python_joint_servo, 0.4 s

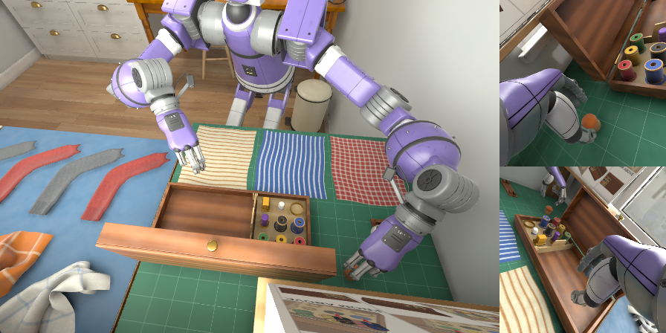R joints 99 23 -50 111 56 -81 19, 532 45 903, 11 13 -99, 63 76 17, 35, tips 15 22 124, 23 72 126, 6 72 125, -10 40 66. L joints 89 63 -30 63 87 -73 -37, 596 486 841, 3 -2 -100, -91 42 -4, 50, tips 15 -14 124, 24 -79 125, 6 -79 125, -10 -40 66. Torso joints 274. Base. Camera 815 311 1379, -54 -22 -81, -37 93 0
right.servo_j([1.721, 0.404, -0.866, 1.944, 0.985, -1.406, 0.339])
right.gripper.move(0.035)
right.move_thumb(0.015, 0.022, 0.124)
right.move_index(0.023, 0.072, 0.126)
right.move_middle(0.006, 0.072, 0.125)
right.move_ring(-0.010, 0.040, 0.066)
left.servo_j([1.556, 1.103, -0.528, 1.105, 1.517, -1.280, -0.640])
left.gripper.move(0.050)
left.move_thumb(0.015, -0.014, 0.124)
left.move_index(0.024, -0.079, 0.125)
left.move_middle(0.006, -0.079, 0.125)
left.move_ring(-0.010, -0.040, 0.066)
torso.move(0.274)
base.move(0.000, 0.000, 0.000)

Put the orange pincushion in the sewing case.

right.servo_j([1.720, 0.404, -0.865, 1.944, 0.986, -1.406, 0.338])
right.move_index(0.024, 0.072, 0.126)
right.move_middle(0.006, 0.071, 0.125)
left.servo_j([1.593, 1.035, -0.542, 0.977, 1.478, -1.260, -0.723])
